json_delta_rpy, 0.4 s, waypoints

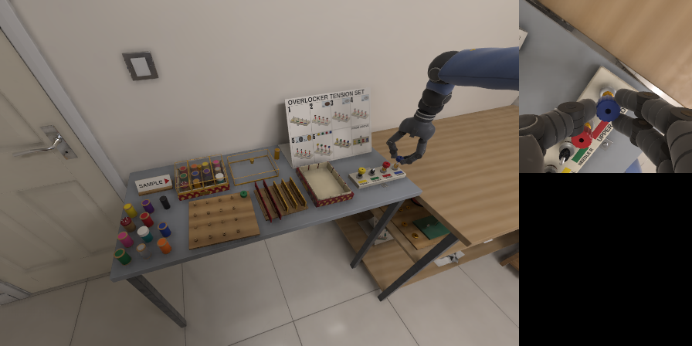R 874 -534 88, 1 0 -100, -61 -79 -1, 17, tips 0 -21 176, 15 19 178, -15 18 178. Base. Head 4 43. Camera 139 -1 655, 72 6 -69, 7 -100 -1

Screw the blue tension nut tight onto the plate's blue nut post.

{"arm": {"position": {"x": -1.5, "y": -1.5, "z": -6.8}, "grip": 0.01, "thumb": {"thumb_x": 0.0, "thumb_y": 9.3, "thumb_z": -3.3}, "index": {"index_x": 0.0, "index_y": -6.8, "index_z": -2.4}, "middle": {"middle_x": 0.0, "middle_y": -6.8, "middle_z": -2.6}}, "base": {"forward": 0.0, "left": 0.1, "turn_left": 0.0}, "head": {"pan": -0.1, "tilt": 0.0}}
